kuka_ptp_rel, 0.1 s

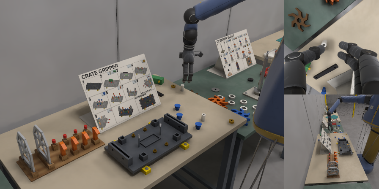R joints 94 62 -122 99 -61 -2 1, 687 -517 108, 0 1 -100, -57 82 1, 35, tips 0 -30 176, 15 28 178, -15 28 178. Torso joints 922. Base. Camera 36 977 919, 47 -73 -50, -84 -55 1

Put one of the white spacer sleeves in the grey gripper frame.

PTP_REL {A1 -0.05, A2 -0.43, A3 -0.99, A4 -0.99, A5 1.32, A6 0.36, A7 -2.38}
GRIP(35.9)
SET_torso({t1 -3.4})
